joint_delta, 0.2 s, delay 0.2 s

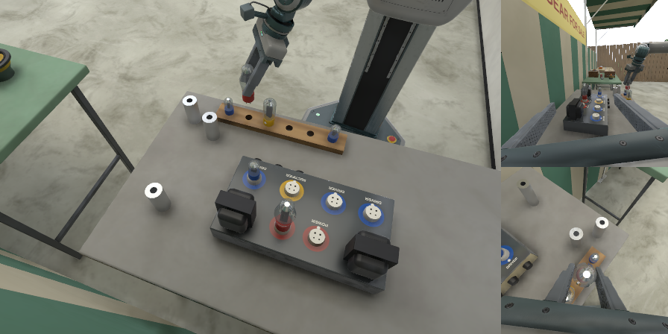R joints 98 53 -104 133 -109 99 -46, 509 -327 153, 24 -34 -91, -81 -58 1, 45. L joints 31 39 4 82 116 -83 125, 660 340 253, 32 -94 -7, -94 -33 11, 128. Torso joints 652. Base. Camera 1045 -39 701, -47 -25 -85, -44 90 -2

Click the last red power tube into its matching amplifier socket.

R507481497488496489479490 L500500500499500500499500 B500500500
